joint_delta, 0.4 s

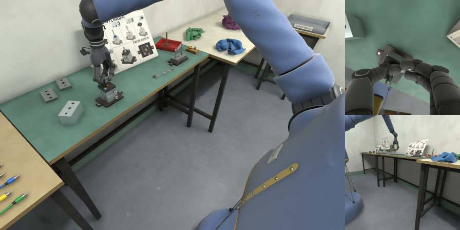R joints 128 11 -144 77 -53 46 -135, 935 -142 891, 1 0 -100, 30 -95 0, 0, tips 0 -14 159, 15 4 157, -15 15 161. Torso joints 444. Base. Camera 276 383 1420, 34 -64 -69, -87 -50 4

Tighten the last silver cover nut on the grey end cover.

R444546631469342423656499t500518489i500491495m500483490 B500500500
